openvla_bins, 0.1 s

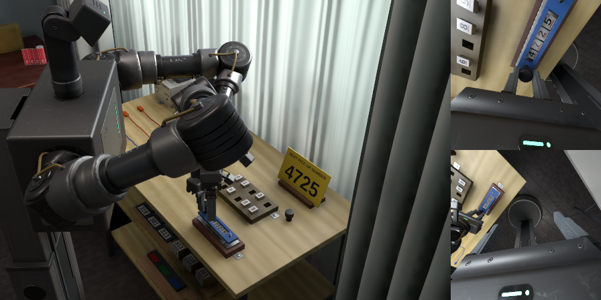R -34 118 1254, 0 81 59, 3 59 -81, 110. L -61 167 1606, 0 81 59, -67 44 -61, 27. Base. Camera 1164, 0 -81 -59

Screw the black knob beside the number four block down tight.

128 128 128 128 128 128 255 128 127 128 128 128 128 54 128 128 128
